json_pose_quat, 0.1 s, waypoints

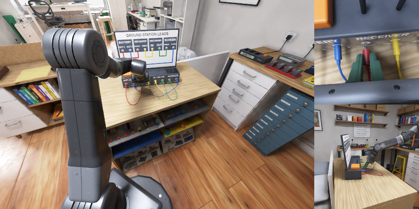R 325 -623 51, 34 -41 -85, -77 -63 0, 11. Base. Head -60 45. Camera -129 -73 540, 35 -61 -71, -87 -50 0
{"arm": {"position": [0.325, -0.623, 0.051], "rotation": [0.118, 0.868, -0.411, 0.252], "gripper": 0.011}, "base": [0.000, 0.000, 0.000], "head": [-1.046, 0.784]}

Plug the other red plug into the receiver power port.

{"arm": {"position": [0.330, -0.628, 0.051], "gripper": 0.000}, "base": [0.000, 0.000, 0.001], "head": [-1.034, 0.778]}
